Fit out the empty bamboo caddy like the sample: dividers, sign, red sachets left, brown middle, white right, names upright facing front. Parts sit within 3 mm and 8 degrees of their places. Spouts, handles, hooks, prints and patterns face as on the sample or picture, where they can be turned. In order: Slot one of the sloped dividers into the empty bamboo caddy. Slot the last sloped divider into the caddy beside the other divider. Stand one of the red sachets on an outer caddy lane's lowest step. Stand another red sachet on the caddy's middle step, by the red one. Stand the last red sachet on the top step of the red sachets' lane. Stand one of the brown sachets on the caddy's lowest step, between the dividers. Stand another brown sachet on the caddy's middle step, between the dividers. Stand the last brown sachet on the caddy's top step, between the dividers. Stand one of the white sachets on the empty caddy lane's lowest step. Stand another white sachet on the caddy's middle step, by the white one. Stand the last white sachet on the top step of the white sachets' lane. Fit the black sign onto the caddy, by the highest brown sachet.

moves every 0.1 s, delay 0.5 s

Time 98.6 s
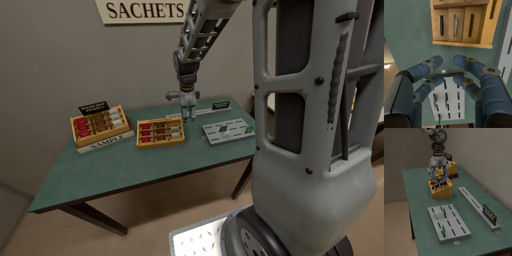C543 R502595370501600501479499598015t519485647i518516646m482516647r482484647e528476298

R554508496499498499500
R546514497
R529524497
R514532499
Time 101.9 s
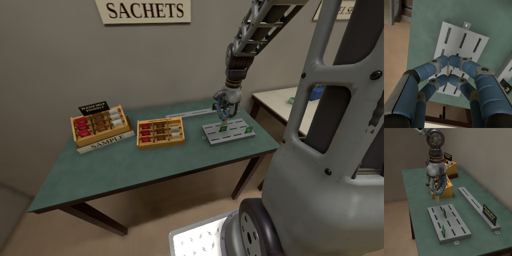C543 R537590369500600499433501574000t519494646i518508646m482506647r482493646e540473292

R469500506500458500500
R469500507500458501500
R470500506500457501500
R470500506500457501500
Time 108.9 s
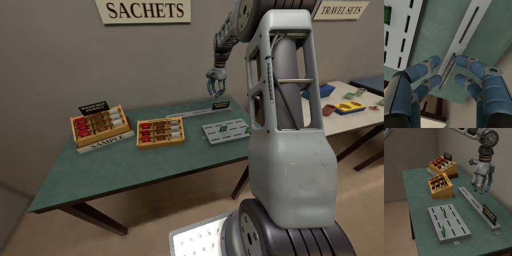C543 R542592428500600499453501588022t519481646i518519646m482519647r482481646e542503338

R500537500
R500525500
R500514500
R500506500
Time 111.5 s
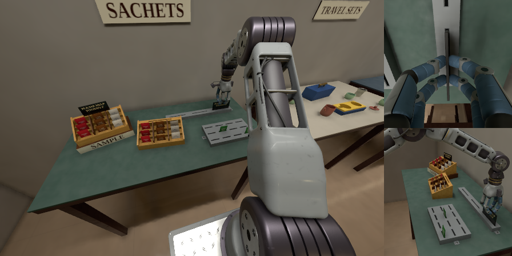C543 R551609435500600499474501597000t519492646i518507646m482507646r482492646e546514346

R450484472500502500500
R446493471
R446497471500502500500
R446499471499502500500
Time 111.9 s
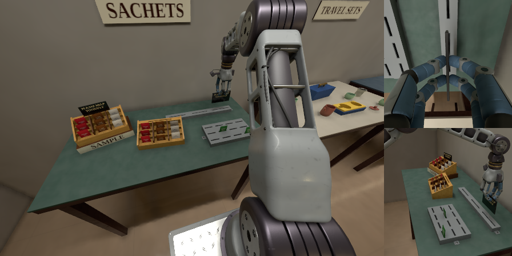C543 R544591431500600500474500597000t519492646i518507646m482507646r482492646e543505340

R446500471499502500500
R445500471
R445499471500502500500
R446500471
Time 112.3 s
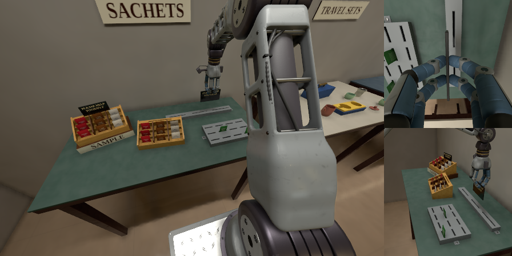C543 R521587419500600500477500597000t519492646i518507646m482507646r482492646e533496331

R446500471500502501500
R446501471500502501500
R446502471
R446503471500501500500
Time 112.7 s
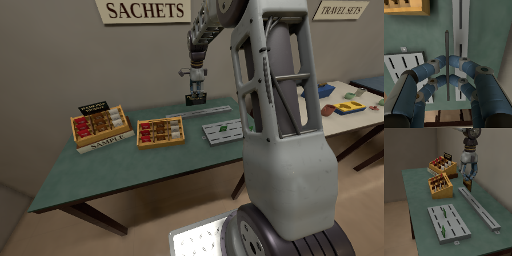C543 R502587409501600499479501598000t519492646i518507646m482507646r482492646e524491323

R447503472500501500500
R453503474
R462503479499501501500
R475503486
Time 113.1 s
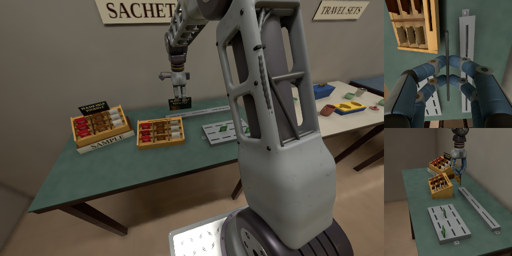C543 R478587396501600500481500598000t519492646i518507646m482507646r482492646e515489317

R486502493
R494500498500500500500
hold
R500500500
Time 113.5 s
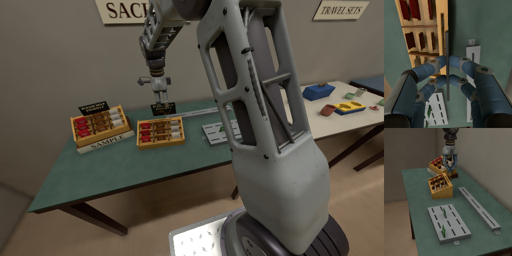C543 R460589386501600499483501599000t519492646i518507646m482507646r482492646e507489313

hold
hold
hold
R500506500
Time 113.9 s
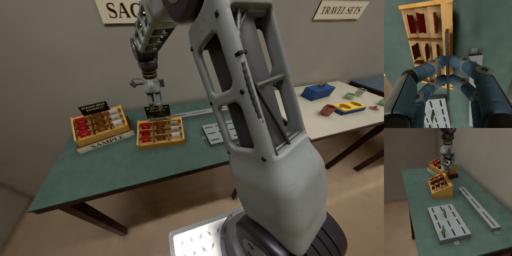C543 R457589385501600499483501599000t519492646i518507646m482507646r482492646e505490313

R501513500501499500500
R501514500
R500509500
hold
hold
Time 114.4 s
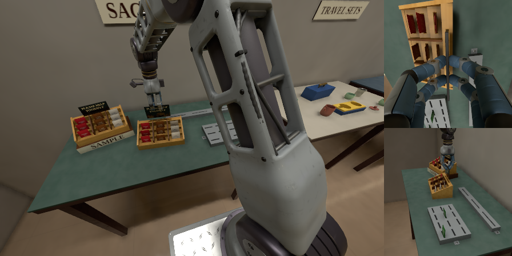C543 R458589385501600499483501599000t519492646i518507646m482507646r482492646e505490313

hold
hold
hold
R501500500502500500500
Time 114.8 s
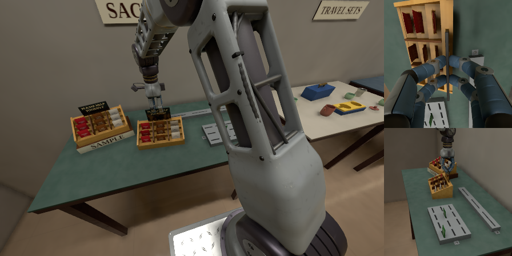C543 R458594385501600500482500598000t519492646i518507646m482507646r482492646e505491314

R501500500504500502500
R500501500504500502500
R500504500
R500506500
R500506500
R500507500
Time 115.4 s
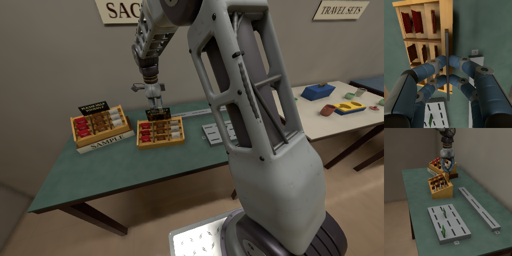C543 R458594385499600503482496598000t519492646i518507646m482507646r482492646e505490313

R500500500
hold
hold
hold
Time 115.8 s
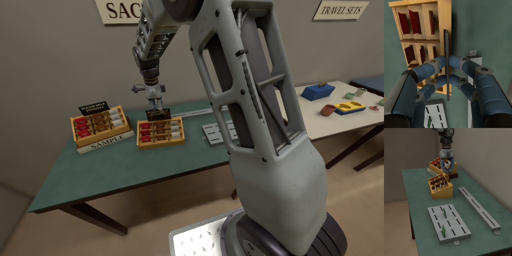C543 R458595386499600505482495598000t519492646i518507646m482507646r482492646e505489313

hold
hold
hold
R501499500
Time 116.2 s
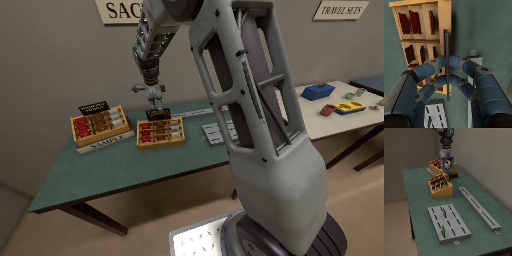C543 R458595386499600504482495598000t519492646i518507646m482507646r482492646e505489313

hold
R501502500
R500505500
R500506500
R500500500
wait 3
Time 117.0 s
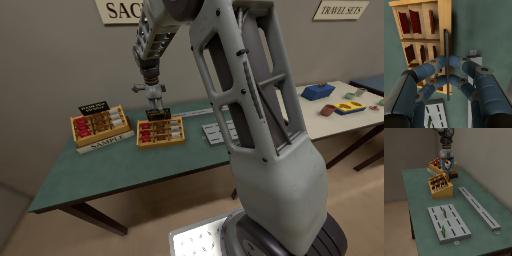C543 R458595386499600505482495598000t519492646i518507646m482507646r482492645e505489313

hold
hold
R499500500
R499499500
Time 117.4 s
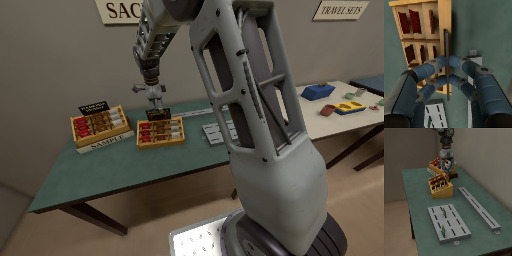C543 R458595386499600504482495598000t519492646i518507646m482507646r482492646e505489312

R499500499501500500500
R500502500
R500505500
R500507500
R500500500
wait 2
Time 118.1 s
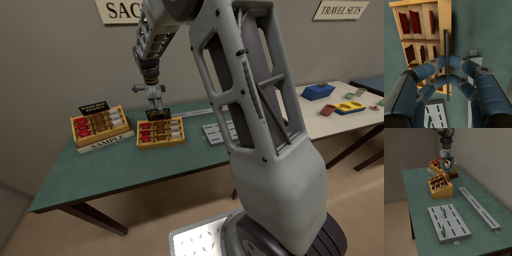C543 R458595385499600505482495598000t519492646i518507646m482507646r482492646e505489312

hold
hold
hold
R500499500
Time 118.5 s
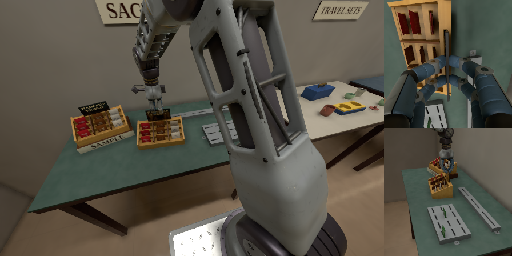C543 R458594386499600505482495598000t519492646i518507646m482507646r482492645e505489312

R500498500499500500500
R500497500498500500500
R500498500497500499500
R500499500497500499500
R500500500497500499500
hold
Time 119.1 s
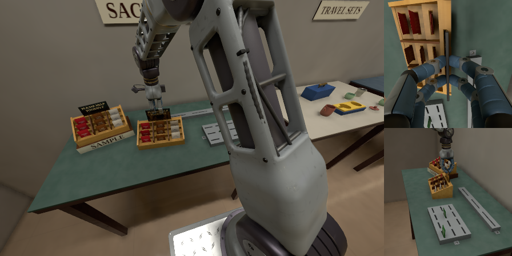C543 R458594385499600505482495598000t519492646i518507646m482507646r482492645e505489312

hold
hold
Rt500515492m500479489
R500501500
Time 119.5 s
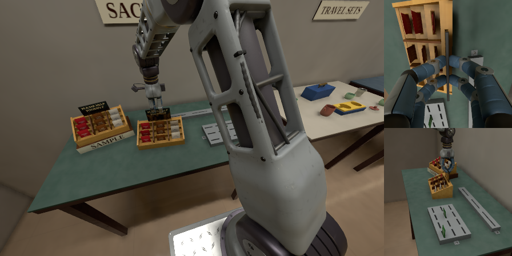C543 R458594385500600501482499598000t519492646i518507646m482507646r482492645e505490314

hold
R500503500
R500505500
R500506500
R500506500
R500505500
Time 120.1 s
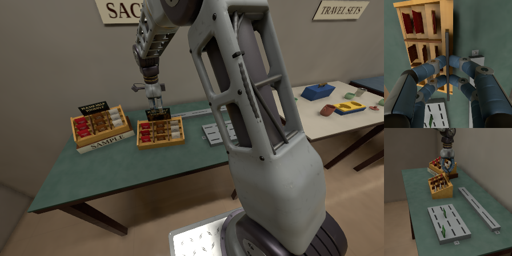C543 R458594385500600500482500598000t519492646i518507646m482507646r482492645e505490314

R500505500
R500505500
R500505500
R500503500
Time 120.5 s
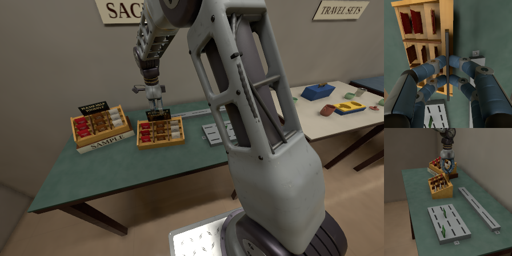C543 R458596385500600500482500598000t519492646i518507646m482507646r482492645e504491314

R500501500
hold
hold
R500500500t500508496i500488495m500489495r500511495
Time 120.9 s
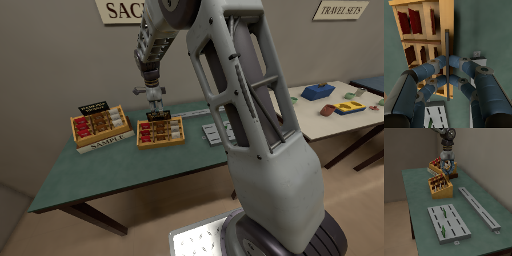C543 R458598385500600500482500598000t519492646i518507646m482507646r482492645e504492315

R500501500t500501500i500499500m500499500r500501500
Rt500499500i500501500m500501500r500499500
hold
Rt500499499i500500499m500500499r500500499
Ri500501500m500501500r500499500
Rt500495500i500505500m500505500r500495500
